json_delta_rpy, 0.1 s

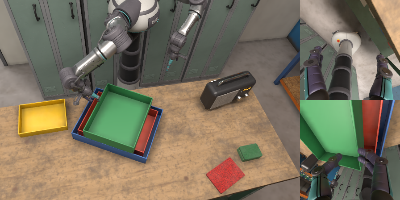R 129 -493 1020, 34 32 -88, -92 -10 -39, 25, tips 0 -18 96, 8 18 97, -8 18 97. L 274 -32 916, 0 0 -100, 0 -100 0, 83, tips 0 50 96, 8 -49 97, -8 -49 97. Camera 542 -943 1926, -20 53 -82, 85 51 12

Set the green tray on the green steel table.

{}
